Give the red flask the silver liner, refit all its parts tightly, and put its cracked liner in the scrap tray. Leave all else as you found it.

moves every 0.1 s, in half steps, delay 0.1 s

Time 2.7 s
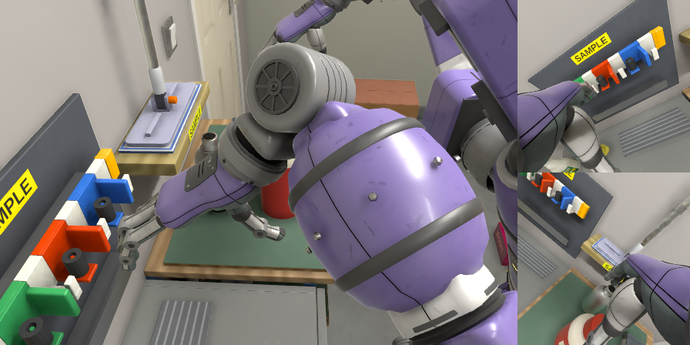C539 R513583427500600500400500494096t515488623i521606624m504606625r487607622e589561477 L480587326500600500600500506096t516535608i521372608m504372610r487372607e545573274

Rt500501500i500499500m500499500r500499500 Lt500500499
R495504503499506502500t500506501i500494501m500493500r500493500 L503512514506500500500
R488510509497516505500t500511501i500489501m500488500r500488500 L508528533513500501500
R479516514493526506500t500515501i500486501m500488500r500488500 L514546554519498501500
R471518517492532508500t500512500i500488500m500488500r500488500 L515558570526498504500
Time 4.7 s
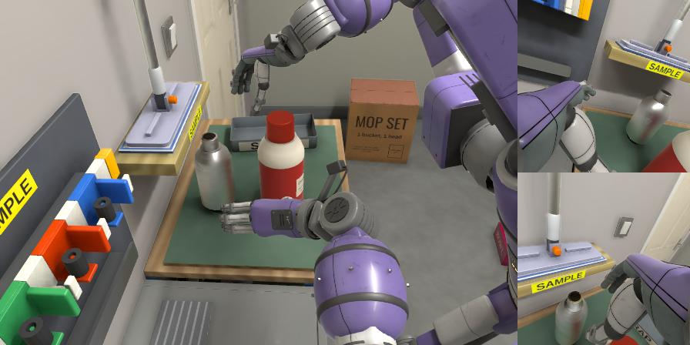C539 R486602442466594492449489585065t515507625i521586625m504587625r488587622e578552468 L497636395489559580599502512096t515536606i521370607m504369608r487369605e532622285

R470526512490538511500e451508487 L525554566538496505500e531614548
R466532513492538510500e446518489 L526552562538496505500e543612549
R462540514492538510500e437524489 L527546557538498505500e555608548
R459548508490536509500e435528485 L526546553538498505500e574614550
R458552504490536511500e432534484 L525544551538496505500e595614557
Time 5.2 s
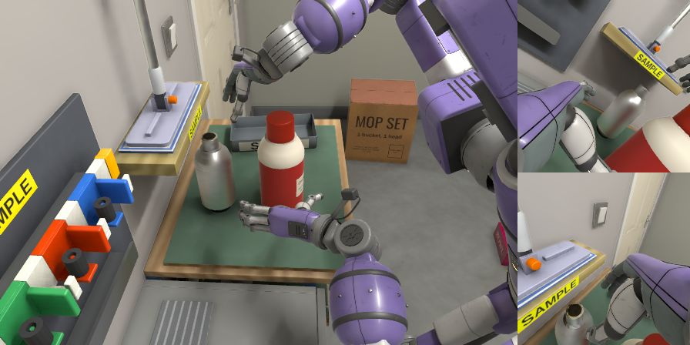C539 R477610446456590498482494598065t515507625i521586625m504587625r488587622e564554463 L504648413485528595599501515096t515536606i521370607m504369608r487369605e541651298

R464550503492534510500e437538487 L526542545536496503500
R470540503494528508500e449538492 L521534536530498503500e587572550
R482524502497516505500e470526495 L512522522517498504500e560544534
R494510500 Le527520516
L500500500
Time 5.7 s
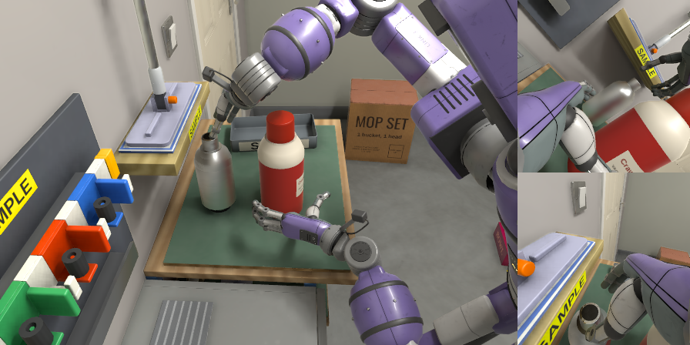C539 R468620447450587505509500600065t515507625i521586625m504587625r488587622e550563460 L509657423483500599599500517096t515536606i521370607m504369608r487369605e562672311

R500498500500500500500
Ri500499500m500499500r500499500
R494512501t500504500i500495500m500495500r500495500
R484528500
R477538500t500504500i500495500m500495500r500495500e476522496
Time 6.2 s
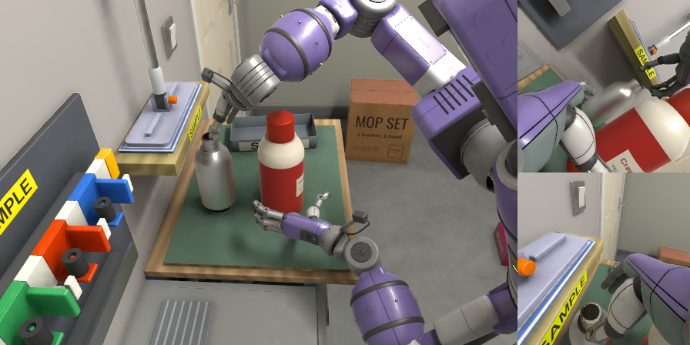C539 R468621447450587505509500600063t515507625i521585625m504585625r488586622e550564460 L509657423482500598598500518096t515536606i521370607m504369608r487369605e563673311

R477540500t500504500i500496500m500495500r500495500e476532502
R484528500498500500500e483528504
R494512500t500504500i500498500
R500500500i500497500
Rt500499500i500499500
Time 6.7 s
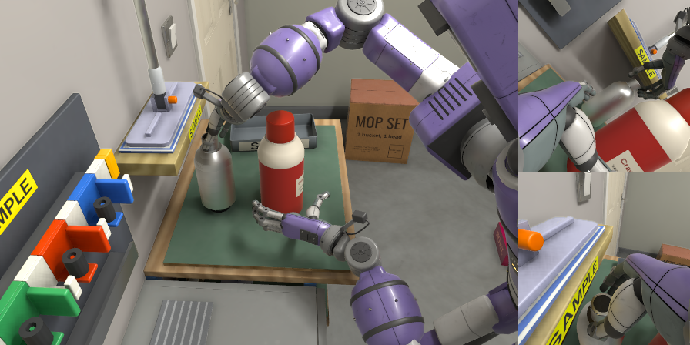C539 R463629447450587504509500600050t515513625i521579626m504578625r488579622e545569460 L509657423482500598598500518096t515536606i521370607m504369608r487369605e563673311

Rt500501500
Ri500501500
Rt500504500i500496500m500496500r500496500
Rt500505500i500495500m500495500r500495500
Rt500505500i500495500m500495500r500495500
Rt500505500i500494500m500495500r500495500
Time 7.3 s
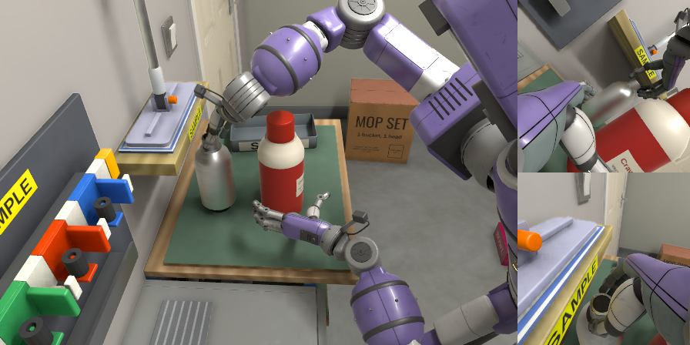C539 R464629447450587504509500600041t515518625i521573626m504574625r488575622e545569460 L509657423482500598598500518096t515536606i521370607m504369608r487369605e563673311

Rt500505500i500494500m500495500r500495500
Rt500505500i500494500m500495500r500495500
Rt500503499i500497499m500499500r500494500
Rt501520495i500489497m500496498
Rt503535488i499481494m500492497
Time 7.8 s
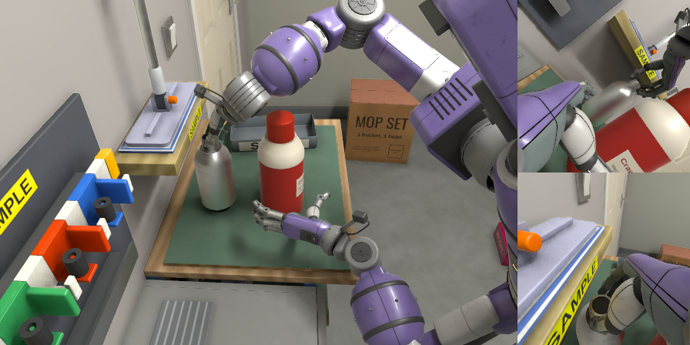C539 R464629447450587504509500600034t515521625i521569626m504570625r488566622e545569460 L509657423482500598598500518096t515536606i521370607m504369608r487369605e563672311

Rt504542483i499476492m500488496
Rt505540483i499475491
Rt505540483i499474490m501486495r500498500
R500498500
R504488499
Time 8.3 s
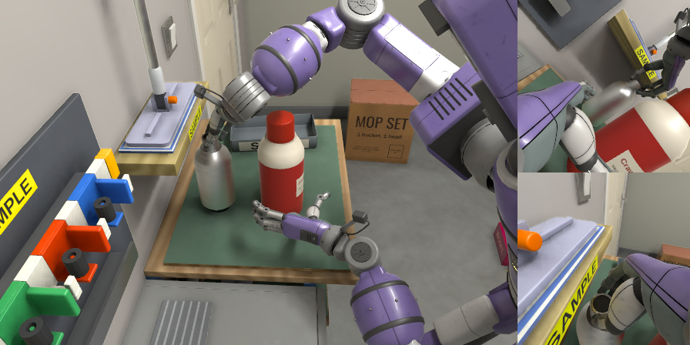C539 R464629447450587504509500600030t515525624i522569626m504570625r488563622e545569460 L509657423482500598598500518096t515536606i521370607m504369608r487369605e563673311

R510480506
R518480522
R527486541
R531492556
R534496564
